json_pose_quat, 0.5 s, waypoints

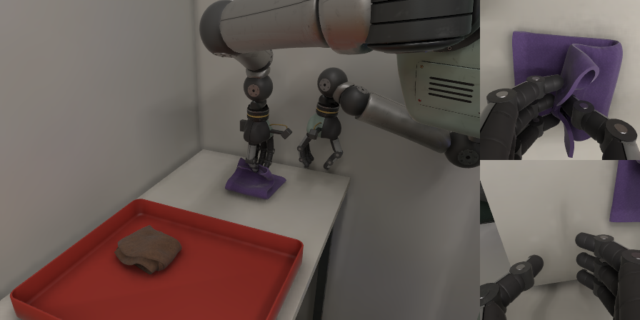R 449 -148 878, 8 1 -100, 93 35 8, 35, tips 0 -27 145, 23 25 147, 0 25 146, -23 25 146. L 563 -18 866, 2 -3 -100, -30 95 -4, 5, tips 0 10 144, 23 -6 145, 0 -12 146, -23 -6 145. Base. Camera -138 696 1357, 66 -61 -43, -68 -74 0
{"right": {"position": [0.449, -0.148, 0.878], "rotation": [0.030, 0.569, 0.822, 0.029], "gripper": 0.035, "thumb": [0.000, -0.027, 0.145], "index": [0.023, 0.025, 0.147], "middle": [0.000, 0.025, 0.146], "ring": [-0.023, 0.025, 0.146]}, "left": {"position": [0.563, -0.018, 0.866], "rotation": [0.005, -0.153, 0.988, -0.018], "gripper": 0.005, "thumb": [0.000, 0.010, 0.144], "index": [0.023, -0.006, 0.145], "middle": [0.000, -0.012, 0.146], "ring": [-0.023, -0.006, 0.145]}, "base": [0.000, 0.000, 0.000]}

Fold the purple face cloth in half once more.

{"right": {"middle": [0.000, 0.026, 0.146]}, "left": {"position": [0.570, -0.031, 0.864], "gripper": 0.000, "thumb": [0.000, 0.003, 0.140], "index": [0.023, -0.005, 0.144], "middle": [0.000, -0.006, 0.144], "ring": [-0.023, -0.005, 0.144]}}
